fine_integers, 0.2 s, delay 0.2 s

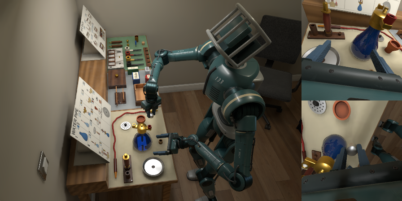R 433 -57 173, 1 1 -100, -87 -48 -1, 27. L 423 118 112, 89 -27 -36, -29 -96 0, 102. Base. Camera 563 926 1291, -9 -70 -71, -99 13 0
43335,-5737,17281,-26970,15895,-107,2670,42270,11827,11163,24384,-3576,16626,10206,0,0,0

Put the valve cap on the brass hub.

48889,-2600,22111,-31008,4498,-194,28,43479,5524,10454,22093,-4638,17787,10206,1,3,0
